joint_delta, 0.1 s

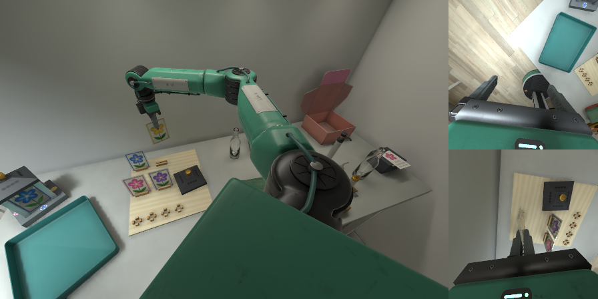R joints 90 50 -90 74 -90 90 133, 695 -413 271, 0 0 -100, -95 33 0, 3. L joints 125 56 -111 92 109 -98 34, 591 384 462, 0 0 -100, 0 -100 0, 110. Torso joints 724. Base. Head -57 44. Camera 102 -68 718, 39 -60 -70, -84 -55 0

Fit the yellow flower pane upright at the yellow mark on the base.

R517560509547509527365497
